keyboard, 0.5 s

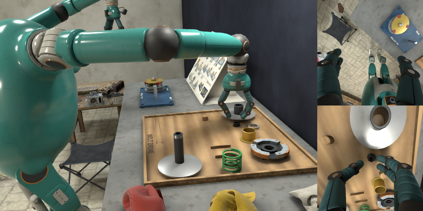R 240 386 937, 0 100 0, 99 0 -12, 30, tips 0 -24 145, 12 23 147, -12 23 147. L -223 157 1469, 0 100 0, 66 0 -75, 126, tips 0 75 145, 12 -74 147, -12 -74 147. Base. Camera 441, -2 34 94, 100 7 0

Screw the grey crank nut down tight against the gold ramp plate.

R> d1 f7 q2
